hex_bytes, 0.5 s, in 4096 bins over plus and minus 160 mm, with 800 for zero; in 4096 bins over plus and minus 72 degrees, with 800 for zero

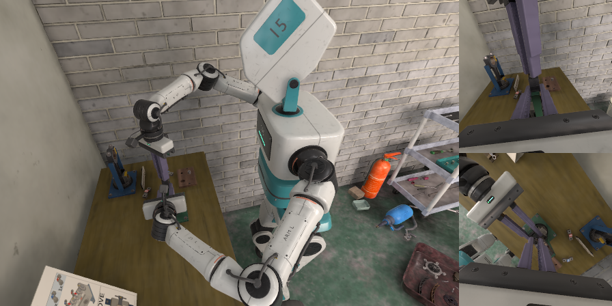R -252 574 624, 0 100 -1, -81 0 59, 13. L -251 634 620, -23 35 91, 97 0 25, 23. Base. Camera 1648, -1 61 80, 100 2 0

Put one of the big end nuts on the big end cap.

7FA7FC8027F77F5E2DFFF800800800800800800FFF800800800
